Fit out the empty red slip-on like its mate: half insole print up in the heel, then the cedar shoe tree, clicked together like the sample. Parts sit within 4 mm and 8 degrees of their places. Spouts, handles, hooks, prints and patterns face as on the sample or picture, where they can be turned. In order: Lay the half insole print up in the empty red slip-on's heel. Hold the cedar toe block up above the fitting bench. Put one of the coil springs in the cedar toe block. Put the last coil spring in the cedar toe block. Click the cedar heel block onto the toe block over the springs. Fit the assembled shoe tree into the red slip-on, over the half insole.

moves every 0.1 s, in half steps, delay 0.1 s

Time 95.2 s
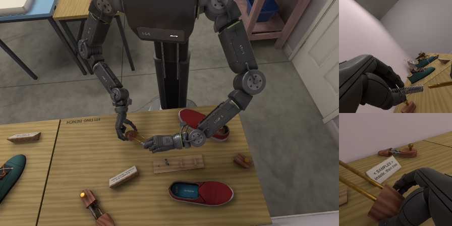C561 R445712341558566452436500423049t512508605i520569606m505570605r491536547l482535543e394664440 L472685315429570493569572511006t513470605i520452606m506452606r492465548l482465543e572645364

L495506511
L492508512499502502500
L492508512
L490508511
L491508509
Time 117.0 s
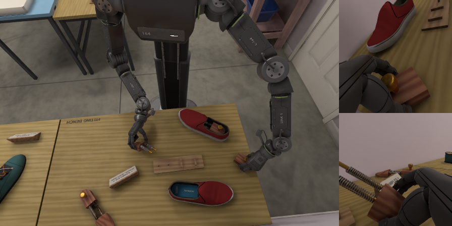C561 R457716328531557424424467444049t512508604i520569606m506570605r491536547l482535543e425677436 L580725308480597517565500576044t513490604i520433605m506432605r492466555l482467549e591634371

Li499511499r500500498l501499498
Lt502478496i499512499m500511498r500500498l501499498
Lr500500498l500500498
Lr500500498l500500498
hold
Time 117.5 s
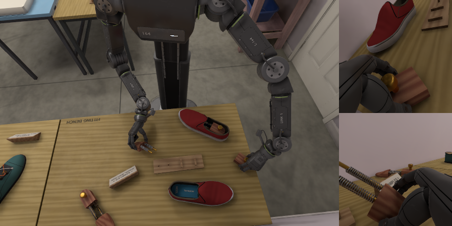C561 R457716328531557424424467444049t512508604i520569606m506570605r491536547l482535543e425677436 L580725308480597517565500576043t513489604i520434606m506433605r492466551l482467546e591634371

Li499511498r500500498l500500498
hold
L496488503
L496472503r500499498l500499499
L487450500498502499500
L467430500492502498500
L436424501486504496500
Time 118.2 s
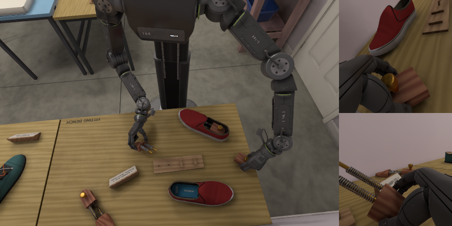C561 R457716328531557424424467444049t512508604i520569606m506570605r491536547l482535543e425677436 L580721308481597516565500576043t513489604i520434605m506433605r492465548l482466543e593631371

L402426502478504494500r499499499l500499499
L375434503472504494500
L361442503468504494500
L353446502466506493500
L351448503468506494500
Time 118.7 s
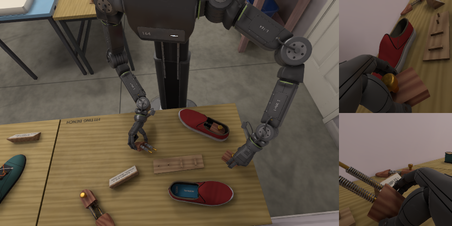C561 R457716328531557424424467444049t512508604i520569606m506570605r491536547l482535543e425677436 L560708307486599501567509574043t513489604i520434605m506433605r491464547l482465542e602619375

L352448501468506494500
L353448502468506494500
L356448501468506494500e435450427
L360448502468506494500e433468435
L360450502468506492500e435490445
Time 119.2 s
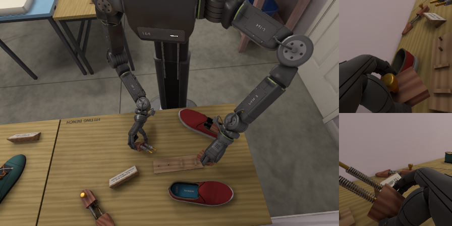C561 R457716328531557424424467444049t512508604i520569606m506570605r491536547l482535543e425677436 L531698306490597479570522568043t513489604i520434605m506433605r491464547l482465542e594608364

L360452502470506493500e436508452
L358454502471506491500e437526459
L355454503473504492500e432536461
L360462507475504493500
L368476513478504494500
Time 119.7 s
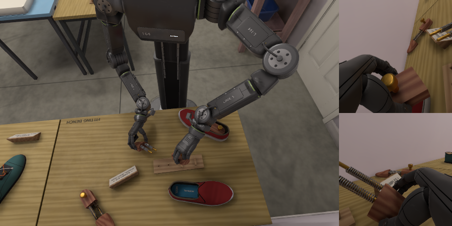C561 R457716328531557424424467444049t512508604i520569606m506570605r491536547l482535543e425677436 L503689305494592461574530560043t513489604i520434605m506434605r491464547l482465542e582608354

L388492518484504497500
L415506520489502499500
L448510517
L474508512
Lt503477495r500499500
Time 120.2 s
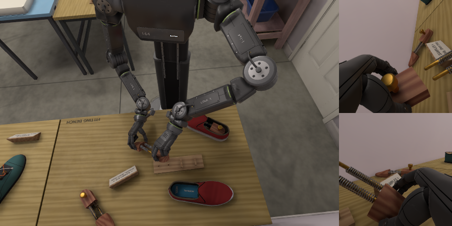C561 R457716328531557424424467444049t512508604i520569606m506570605r491536547l482535543e425677436 L485689307496588453576534556043t513489604i520434605m506434605r491464547l482465542e568615348

L498500504498500499500
Rt501523496
hold
hold
hold
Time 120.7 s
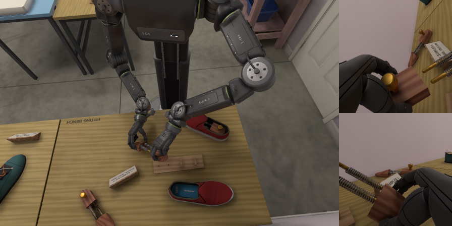C561 R457716328531557424424467444049t512508604i520569606m506570605r491536547l482535543e425677436 L484689308496588452576534556042t514488604i520433605m506433605r491464547l482465542e567616348

Lt501478496i499512498
hold
L501498503
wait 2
L500500504
L499504506499498502500
L496506509
Rt503523497 L493508510
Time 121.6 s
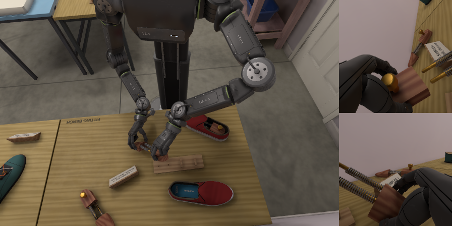C561 R457716328531557424424467444049t512508604i520569606m506570605r491536547l482535543e425677436 L485689308496588452576534556043t514489605i520434605m506434605r491464547l482465542e567616348

L491508509t500478495
L491508509
L490506511e486502496
L490506511
L489506510
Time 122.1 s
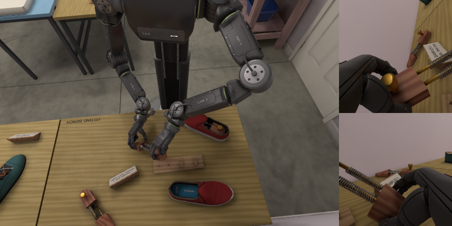C561 R457716328531557424424467444049t512508605i520569606m506570605r491536547l482535543e425677436 L483691310496588452575535556043t513489604i520434605m506434605r491464547l482465542e566618348

L489506510
L491506509
R501498503 L502496501
hold
Rt505523496
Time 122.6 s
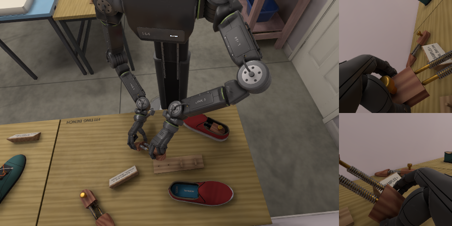C561 R457716329531557424423467445049t511508605i519569606m505570605r491536547l482535543e425677436 L482692310495588452575535556043t511489604i519434605m505434605r491464547l482465542e564619348

L502498501t504477496
R500498500
hold
L502498501
L506494496502500501500
L510490494
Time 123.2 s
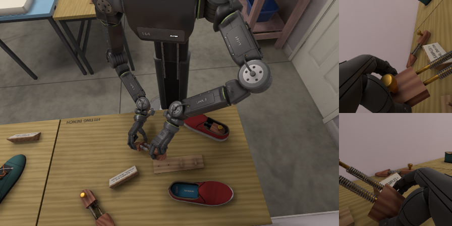C561 R457716328531557424424467444049t512508604i519569606m505570605r491536547l482535543e425677436 L482691310495588452575535556043t513489604i520434605m505434605r491464547l482465542e565618348

L511488490
L510490494
L506494496
hold
hold
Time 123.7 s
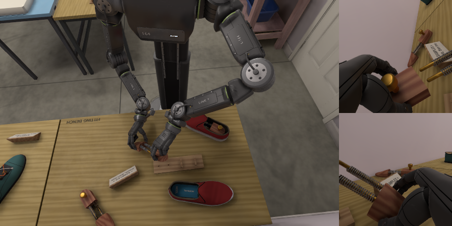C561 R457716328531557424424467444049t513508604i520569606m506570605r491536547l482535543e425677436 L484690308495588453575534556043t514489604i520434605m506434605r491464547l482465542e566617348

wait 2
L496496503499500497500
Rt501523496 L493494501500500496500
L488494501499500493500
L488496503
L489500506
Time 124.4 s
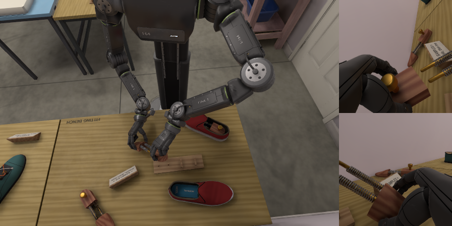C561 R457716328531557424424467444049t513508604i520569606m506570605r491536547l482535543e425677436 L484689308497588453576533556043t514489604i520434605m506434605r491464547l482465542e565616348

L490504506
L491506509t501477496
L491506509
L491506509
L491506509
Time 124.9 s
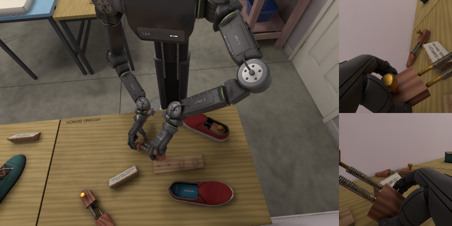C561 R457716328531557424424467444049t513508604i520569606m506570605r491536547l482535543e425677436 L482690309498588453576532556043t514489604i520434605m506434605r491464547l482465542e563617347

L491506509
L491504509
hold
hold
hold
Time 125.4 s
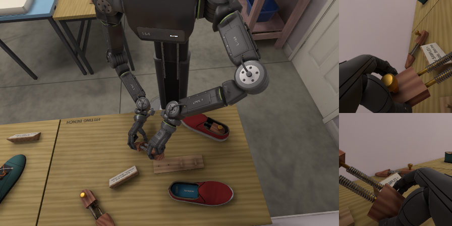C561 R457716328531557424424467444049t513508604i520569606m506570605r491536547l482535543e425677436 L480692310498588452576532556043t513489605i520434605m506434605r491464547l482465542e562618347

hold
R501500503t502533492i499483497m500485497 L498502504t502467491i499516497m499515496l500500501
R501502503t503539489i498479497m500482496 L497506505t503461487i498519496m499518494
R501504503t503540487i498477496m499480495 L494510508t504460485i498521495m499520493
R499506502t503540487 L491514509
R499508502 L491514509t504460486
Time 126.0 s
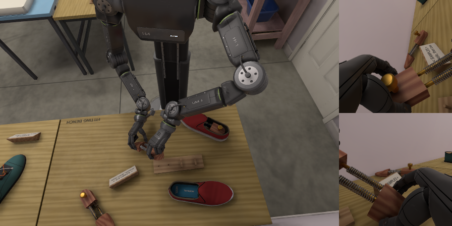C561 R457717328531557424424467445048t512509604i519569606m506570605r491536547l482535543e425677436 L480693311498588452576532556042t513488604i520434605m505434605r491464547l481465543e561619347

R499508502 L491514509e486506498
L494512508
R501504503 L495510506
L494508508
L493508510
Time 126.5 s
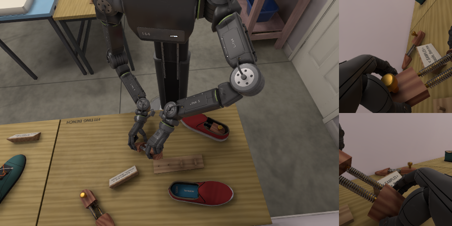C561 R457718328531557424424467444048t512509604i519569606m505570605r491536547l482535543e425677435 L478696312498588452576532556042t513488605i520434605m505434605r491464547l481464543e559621347

L490508511
L488508512
L487508514
L489510515
hold
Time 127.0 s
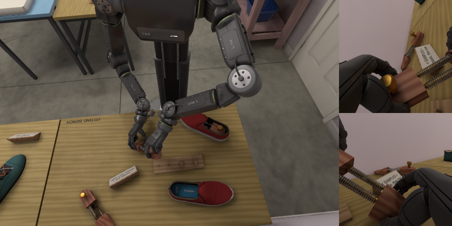C561 R457719329530557424423467445048t511509604i518569606m504570605r491536547l482535543e425677436 L477697313498588452576532557042t511488604i519434605m504434605r491464547l481464543e557622347

hold
Lt508460485l501500500
L494504508
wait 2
L490508511
L486512516
L483514518
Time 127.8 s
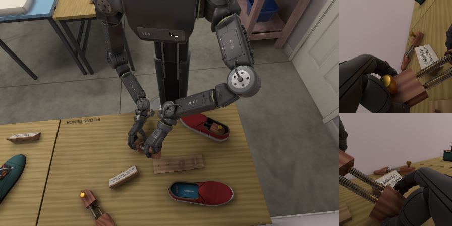C561 R456719329530557424423467445048t510509604i518569606m504570605r491536547l482535543e425677436 L476697313498588452576533557042t510488604i519434605m504434605r491464547l482464543e557623347

R506494496 L482514520t506460486
Rt507540487
hold
hold
hold
L495506511
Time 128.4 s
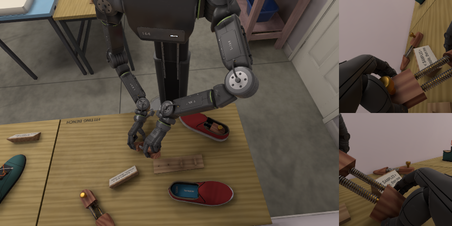C561 R456719329530557424423467445048t509509604i517569606m504570605r491536547l482535543e425677436 L475698314499587451575533557041t507488604i518434605m503434605r491464547l482464543e556624347

L499502506
L504498502
L508494497
L510492494
Rt508540487 L512488493
L512488493
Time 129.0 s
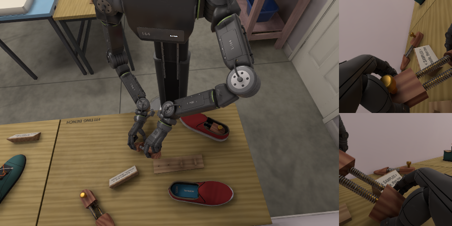C561 R456719329530557424423467445048t511509604i518569606m504570605r491536547l482535543e425677436 L476697313498588452576533557042t510488604i519434605m504434605r491464547l482464543e557623347

L512488493
L509490495
Lt503460485
hold
hold
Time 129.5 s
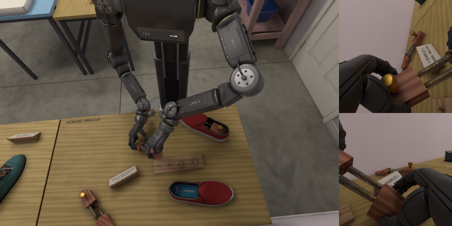C561 R457718328531557424424467444048t514509604i519569606m506569605r491536547l482535543e425677435 L478696312498588453576532556042t512488604i520434605m505434605r491464547l482464543e559622347

L501498503
Rt502541487 L498500504t501469492i499516497m500515496
Lt500489499i500506500m500505499
Lt500501500i500499500m500499500
Lt500501500
Lt500501500i499498500m500498500
Lt500501500i500498500m500498500
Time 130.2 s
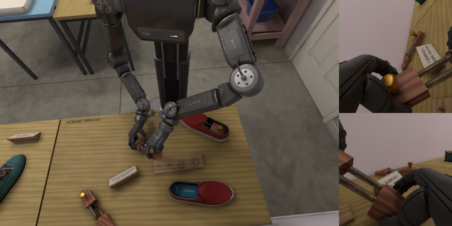C561 R457718328531557424424467444048t513509604i519569606m505569605r491536547l482535543e425677435 L478696312498588452576532556046t512491605i520432605m505432605r491464547l482464543e559622347

Lt500505499i500495500m500495500r500501501l500501501
Lt500507499i500493500m500493500r500500503l500500502
Lt500504500i500495500m500496500r500501504l500501503
Lt500501501i500499500m500499500l501503503
Lt500498501r500502504l501502504
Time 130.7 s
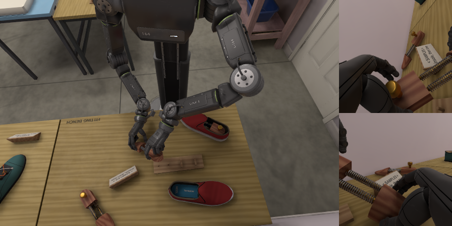C561 R457718328531557424424467444047t512509604i519569606m505569605r491536547l482535543e425677435 L478696312498588452576532556059t512497604i520425605m505426605r491465550l482466546e559622347

Lr500501504
Lr500501503l500500502
Lr500500502l500500501
Ll500500501
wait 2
L501484507e498482495
R499496502 L500464513
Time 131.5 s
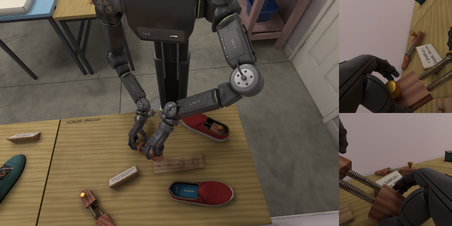C561 R457718328531557424424467444047t512509604i519569606m505569605r491536547l482535543e425677435 L478696312498588452576532556057t512495605i520426605m505426605r492466555l482467550e559622347

R499480502 L501432525
R501466503500498500500 L502406534
R506460505498486499500 L502382543e523422493
R514464509499474497500 L502372547501504498500t500501500i500499500m500499500
R517474510499460497500 L505380551502512492500
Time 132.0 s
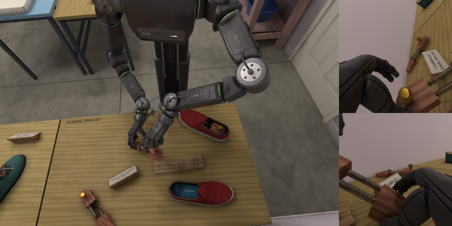C561 R457715328532557424425467443047t512509604i519569606m505569605r491536547l482535543e424677437 L478683316498588452576532556056t512495605i520426605m505426605r492466555l482467550e562613346

R522482510499454497500 L508400553501524487500
R524488511497448496500 L514434551504534482500
R526490510497448496500 L516464545503542479500
R526492510499446497500 L519490540504544478500e519442511
R528494511500446496500 L518504537504546478500e511448510
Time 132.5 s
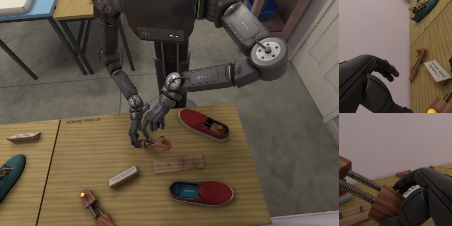C561 R462711330554556437444467424047t511509604i519568606m505569605r491536547l482535543e413674436 L480666326498589454586525544058t512496605i520425605m505425605r492466555l482467550e568597347

R526494510500446496500 L519512535506546478500e511454510
R525494512500446496500 L518514533507548477500e511464510
R526494510499448497500 L518514533507548477500e507468508
R528494511499448497500 L518514533504548478500e499468506
R528494511499448497500 L517514534504548478500e488458503
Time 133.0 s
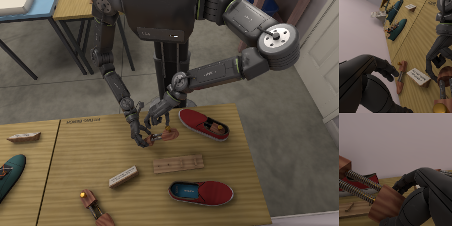C561 R468710333574554460474468409047t511509604i519568606m505569605r491536547l482535543e408672433 L483668332498590457598510515058t512496605i520425605m505425605r492466555l482467550e571589349

R531492510499446497500 L517514534504548478500e472446502
R531492510499446497500 L516516532504546478500e455434501
R532492508500448496500 L516516532505546476500e440426501
R533492509500448496500 L518516533505546476500
R535494510500448496500 L519514535505546476500e439442502
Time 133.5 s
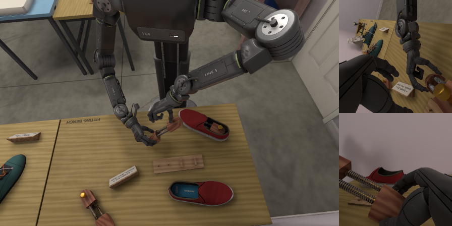C561 R475709335584553488507468406047t511509604i519568606m505569605r491536547l482535543e411673428 L487671339498592460598495483058t512496605i520425605m505425605r492466555l482467550e566579350

R536498513499450497500 L520516534505546476500e453464502
R534504512499454497500 L520516534504546478500e467482500
R527512508499464497500 L519516535504548478500e472490498
R520516505499476497500 L518516537504548478500e487510494
R511516505500486500500 L518518542506548478500e510534489
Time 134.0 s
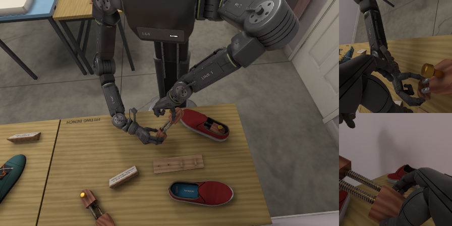C561 R482710338585551516536467413047t511509604i519568606m505569605r491536547l482535543e414671416 L491674345501593463586480453058t512496605i520425605m505425605r492466555l482467550e558572350

R505508504 L518520546507548477500e525558485
L520520547507548477500e534570485
Rt506541487 L523522546507548477500e531572486
L525522541506546478500e523566489
L524524538505542480500e511558490
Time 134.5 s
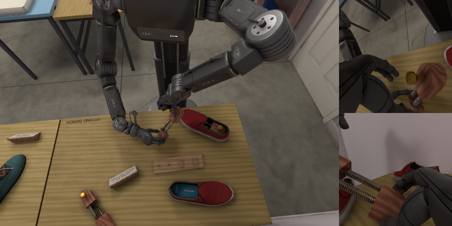C561 R483712338584551521541467415047t511509604i519568606m505569605r491536547l482535543e416671413 L494678353504594465563471428058t512496605i520425605m505425605r492466555l482467550e561581348

L524524529502532486500e510548494
L520522523501522489500e509538495
L516516514501512494500
hold
hold
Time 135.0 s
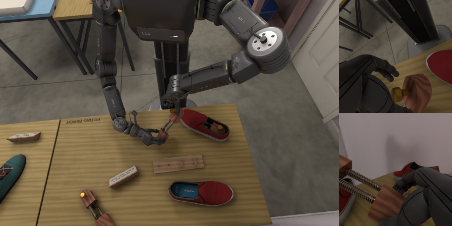C561 R483712338584551521541467415047t512509604i519569606m505569605r491536547l482535543e416671413 L499683358506594466543467416058t512496605i520425605m505425605r492466555l482467550e563590346

hold
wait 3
R501498503
R504498502
hold
hold
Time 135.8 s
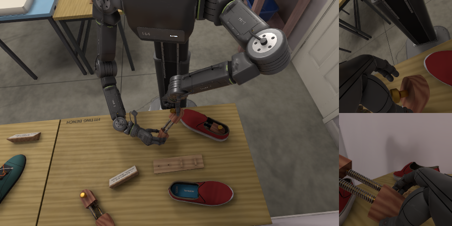C561 R483712338584551521541467415047t512509604i519569606m505569605r491536547l482535543e416671413 L499683358506594466542467415058t512496605i520425605m505425605r492466555l482467550e563591346

hold
hold
L504506500
L510516498e513524501
L515524496e521536503
L517526497502502501500e522538504
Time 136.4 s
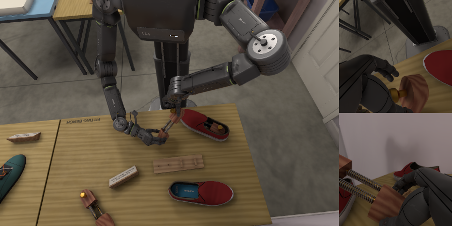C561 R483712338584551521541467415047t512509604i519569606m505569605r491536547l482535543e416671413 L500685358506594466542467415058t512496605i520425605m505425605r492466555l482467550e564592346

L517526497e524536505
L514524498e520534505
L509516500500500500500e514528504
Le510514502
hold
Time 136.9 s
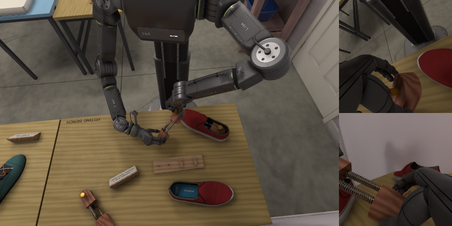C561 R483712338584551521541467415047t512509604i519568606m505569605r491536547l482535543e416671413 L503689357506594467541468415058t512496605i520425605m505425605r492466555l482467550e568598347

Lt500499500i500502500m500503500
Lt500497500i500505500m500505500
Lm500505500
Lt500497500i500505500m500505500
Lt500497500i500505500m500505500
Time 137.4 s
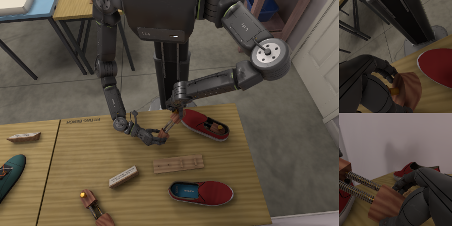C561 R483712338584551521541467415047t512509604i519568606m505569605r491536547l482535543e416671413 L503689357506594467541468415051t512494605i520430605m505430605r492466555l482467550e569599347

Li500505500m500505500
Lt500497500i500505500m500505500
Lt500496499i499503499m500503499
Lt501481497i499508498m500508497r500500498l500500499
Lt503468493i498514497m499514495l501500498
Lt503464491i499516497m499516495r500500498
Lt503463489i499519496m499519494r500500498l501499498
Rt503541486i499478495 Lr500500498l501500498
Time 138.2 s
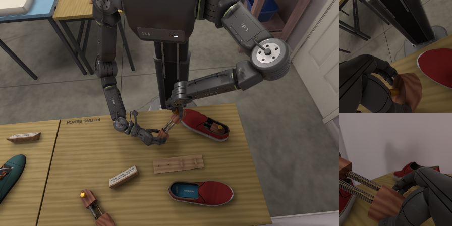C561 R483712338583551521541467415048t513509604i519569606m505569605r491536547l482535543e416671413 L503689357506594467541468415042t512490605i520435605m505435605r492466553l483467548e568599347

Li498519496r500500498l500500498
Lr500500498l500500498
hold
Li498520495r500500498l500500498
Rt501522497i500489499m500490499
Rt501500500i500499500m500499500 Lr500499498l500499498
Rt500499500i500501500m500501500
Rt500499500i500502500m500502500
Rt500499500i500502500m500502500
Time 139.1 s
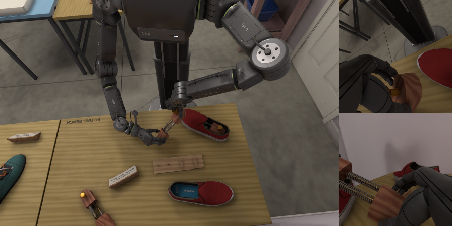C561 R483712338584551521541467415051t512506604i519570606m505570605r491536547l482535543e416671413 L503689357506594467541468415042t512489605i520435605m504435605r492465548l482466543e569599347

Rt500499500i500503500m500503500 Lr500499499l500499500
Rt500493500i500508500m500508500r500500501l500499503
Rt500495500i500506500m500506500r500498505
Rt500498500i500502499m500502500r500499504l501498505
Rm500498500r500498504l500500503
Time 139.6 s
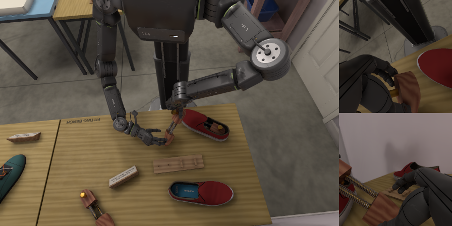C561 R483712338584551521541467415064t512501605i519577606m505578605r491535549l481534545e416671413 L503690357506594467541468415041t512489605i521435605m504436605r492464547l482465543e568599347

Rt500501500m500498500r500498503l500500502
Rt500501500r500499503l500500501
R499498502t500496500i501505500m500504500l500500501
R495496502t500496500
R489490499i500503500r500501501l501500501 L499490502
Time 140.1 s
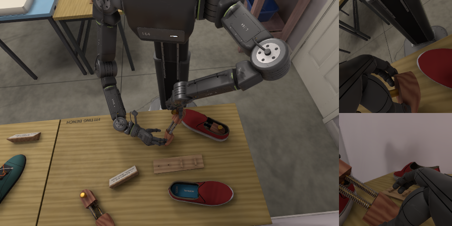C561 R483712338584551521541467415066t512500605i520579605m505578605r492533555l481533549e416671413 L503689357506594467541468415041t512489605i521435605m504436605r492464547l482465543e568599347

R481480498 L499472502e519500507
R462466496m500501500 L499452497497496501500e528492511
R438448495 L495432491497488501500
R412434499 L492432479495476502500
R390430508 L487448467493464506500
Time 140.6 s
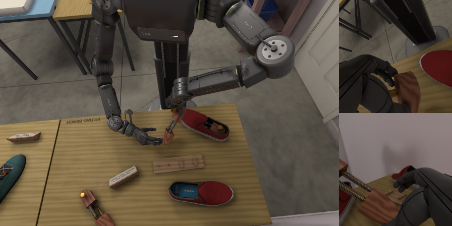C561 R477706337584551521541467415070t512498604i520581605m505581605r492534555l482533550e411669414 L503682356506594467544468416041t512489605i521435605m504436605r492464547l482465543e571598349

R382432515 L482468458490456506500
R382436520 L482484454490450506500
R400444519 L481490451489450508500
R422456516 L481494451489448508500
R450472512 L482494449489448508500
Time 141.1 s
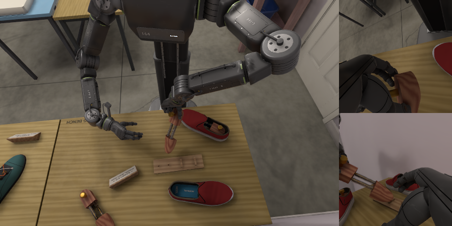C561 R455694340584551521541467415070t512498604i520581605m505581605r492534555l482533550e396663419 L499677347513593465568466436041t512489605i521435605m504436605r492464547l482465543e574595350

L482496449488448507500
L482496449488448507500e489500495
R498496504 L482496449488448507500e487502494
L481496451489448508500e486504493
L481496451489448508500e486510493
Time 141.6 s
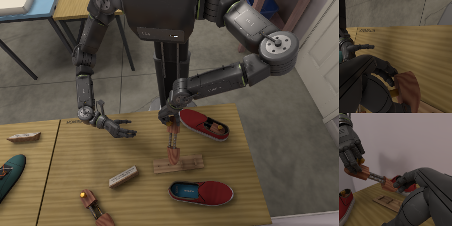C561 R450691340584551521541467415070t512498604i520581605m505581605r492534555l482533550e392661421 L496676337522591464588466466041t512489605i521435605m504436605r492464547l482465543e572595349

L481498451489448508500e484514492
L482498449488448507500e482514491
L484496450488448507500
L482496449488448507500
L481496451489448508500
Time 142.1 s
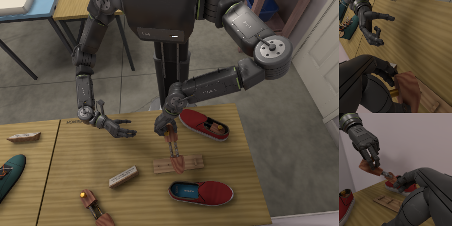C561 R450691341584551521541467415070t512498604i520581605m505581605r492534555l482533550e391661421 L493676327530590468595469501041t512489605i521435605m504436605r492464547l482465543e569598348

L482496449489448508500
L482496449488448507500
L482496449488448507500
L482496449488450507500
L483496448488450507500e459516489
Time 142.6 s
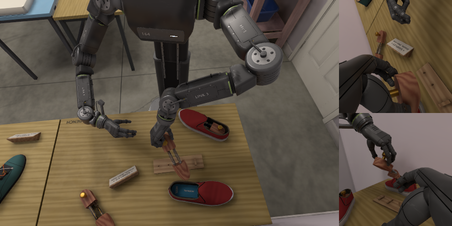C561 R450691341584551521541467415070t512498604i520581605m505581605r492534555l482533550e392661421 L489676316536589473590475537041t512489605i521435605m504436605r492464547l482465543e564602346

L481496447488448507500e454514489
L482496445489448506500e450512490
L482496445490448506500e445508490
L481496442489448506500e438504491
L481496442488448507500e435506492
